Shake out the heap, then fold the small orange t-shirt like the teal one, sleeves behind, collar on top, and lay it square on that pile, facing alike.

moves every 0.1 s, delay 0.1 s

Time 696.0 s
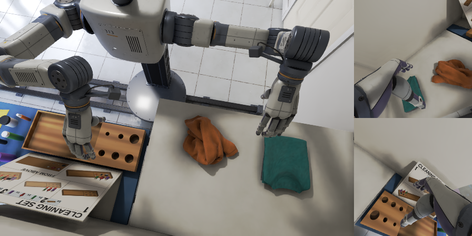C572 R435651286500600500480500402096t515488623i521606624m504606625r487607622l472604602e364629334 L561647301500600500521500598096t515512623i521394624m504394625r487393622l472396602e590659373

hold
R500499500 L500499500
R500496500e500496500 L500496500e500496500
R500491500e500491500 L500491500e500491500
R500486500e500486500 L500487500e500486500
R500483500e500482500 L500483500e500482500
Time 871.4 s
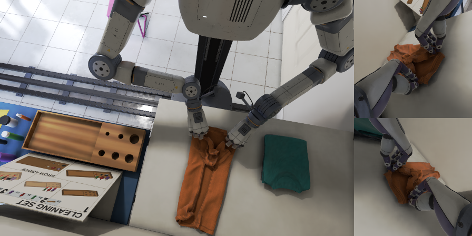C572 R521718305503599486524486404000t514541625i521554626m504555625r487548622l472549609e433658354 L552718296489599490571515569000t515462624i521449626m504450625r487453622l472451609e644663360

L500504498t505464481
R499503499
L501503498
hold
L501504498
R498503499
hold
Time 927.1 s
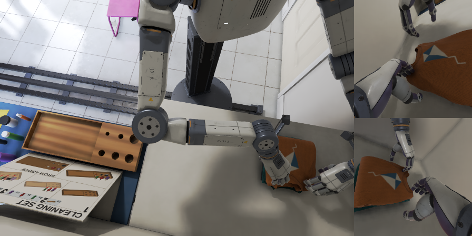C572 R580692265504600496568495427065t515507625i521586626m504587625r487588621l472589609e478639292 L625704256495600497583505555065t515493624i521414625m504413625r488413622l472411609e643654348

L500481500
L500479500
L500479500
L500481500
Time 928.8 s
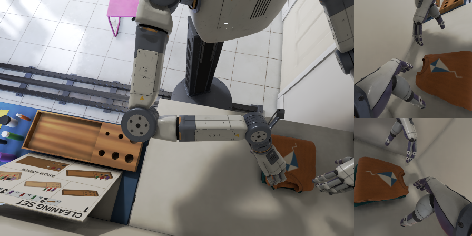C572 R572684268506600493563490423096t515488623i521605624m504606625r487606621l472603603e468638294 L625682261493600494580509559096t515512623i521396625m504394625r488393622l472398603e650653355

R475478508498506499500 L499476515499496503500
R475478508498506499500 L498476515499495503500
R475478508497506499500e479490503 L498476514498495503500
R476479507497505498500 L499479514498496502500
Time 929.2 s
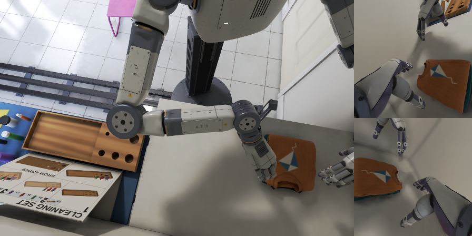C572 R562675271508599489556486418096t515488623i521606624m504606625r487606621l472604602e459636296 L624673266490599491576513563096t515512623i521395624m504394625r488393622l473398604e654653361

R478481507498505499500 L499480513498497502500
R482485506499504499500 L499484511499497502500
R487489505499503500500 L499487507
R493494502 L500493504500499501500
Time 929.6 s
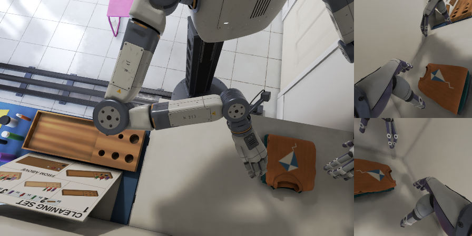C572 R553668274509598485550483415096t515488623i521606624m504606625r487606621l472604602e453633297 L624665271488599488573517567096t515512623i521395624m504394625r488393622l473398604e656653365

L500498501
R500500499500500500500
hold
hold
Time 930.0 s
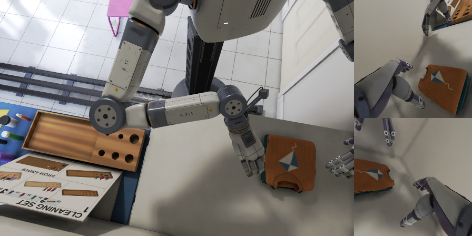C572 R552667274509598485550482415096t515488623i521606624m504606625r487606621l472604602e452633297 L624664272487598488572517567096t515512623i521395624m504394625r488393622l473398604e656653365

hold
hold
hold
hold
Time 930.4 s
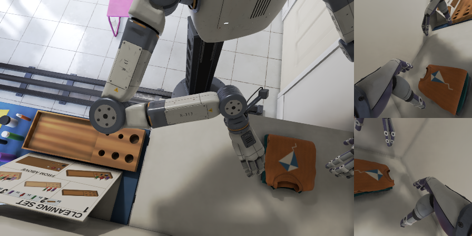C572 R552667274509598485550482415096t515488623i521606624m504606625r487606621l472604602e452633297 L624664272487598488572517567096t515512623i521395624m504394625r488393622l473398604e656653365

hold
hold
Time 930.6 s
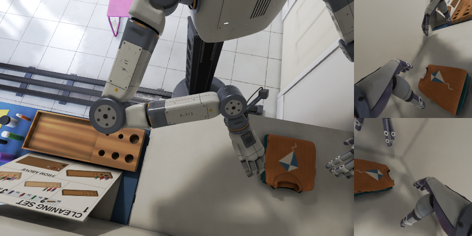C572 R552667274509598485550482415096t515488623i521606624m504606625r487606621l472604602e452633297 L624664272487598488572517567096t515512623i521395624m504394625r488393622l473398604e656653365

hold
hold
hold
hold
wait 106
done
